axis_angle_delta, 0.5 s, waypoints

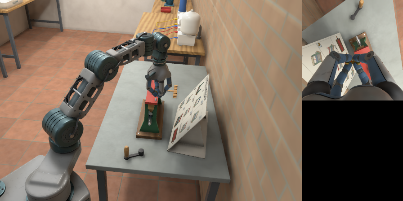R 676 -16 1045, 6 -3 -100, 65 76 2, 12, tips 0 -15 157, 15 0 157, 0 16 157, -16 0 157. Base. Camera -206 -577 1693, 69 47 -55, 59 -80 5

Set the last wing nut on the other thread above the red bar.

position: 2.1 2.1 0.6; rotation: 0.38 0.71 -0.58 4.4; gripper: 0.0; thumb: 0.0 1.2 -0.6; index: -2.1 0.1 -1.2; middle: -0.1 -2.3 -1.3; ring: 2.2 0.1 -1.3
base: 0.0 0.0 0.0
